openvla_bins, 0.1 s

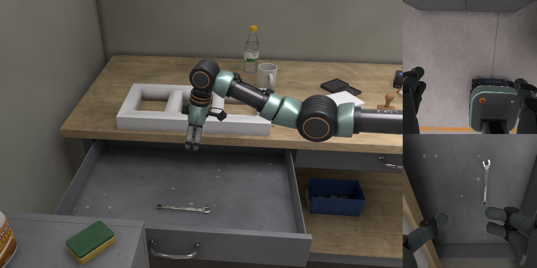R -29 27 1141, -16 80 58, -7 58 -81, 51, tips 0 -40 140, 12 28 131, -12 29 131. L 76 605 773, 0 83 56, 12 -55 82, 126, tips 0 75 145, 12 -74 147, -12 -74 147. Camera 1618, 0 -83 -56

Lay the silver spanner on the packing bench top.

126 138 121 126 130 125 78 128 129 128 128 125 128 128 124 128 128 128 128 128 128 128 255 128 128 128 128 128 128 128 128 128
